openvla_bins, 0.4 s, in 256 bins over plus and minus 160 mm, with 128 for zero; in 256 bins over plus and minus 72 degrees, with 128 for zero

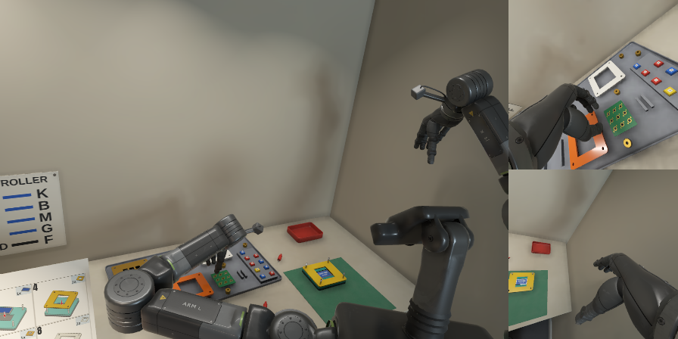R 464 -48 1008, -10 91 40, 14 -38 91, 96, tips 15 -12 123, 21 106 124, 4 106 125, -13 107 122, -28 104 102. L -123 294 1135, -11 91 41, 49 41 -77, 27, tips 15 -26 125, 24 -68 125, 6 -68 126, -10 -40 66, -22 -39 60. Base. Camera 1599, 10 -91 -39

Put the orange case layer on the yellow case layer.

128 128 128 128 128 128 255 128 128 128 128 128 128 128 128 128 128 128 128 128 128 128 73 136 125 128 127 128 74 128 128 128 128 128 128 128 128 128 128 128 128 128 128 128 128 128 128
